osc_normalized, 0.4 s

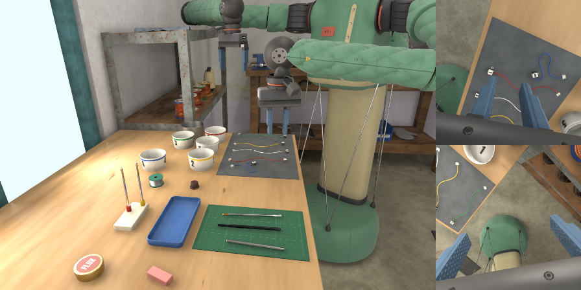R 613 -190 258, 0 0 -100, 0 -100 0, 110. L 784 150 119, 0 0 -100, 72 -69 0, 32. Camera 1422 597 391, -62 -69 -38, -73 68 -4

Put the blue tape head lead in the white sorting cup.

[0.000, -0.002, -0.001, 0.000, 0.000, 0.000, -1.00, 0.173, -0.265, -0.279, 0.001, 0.008, 0.372, 0.43]
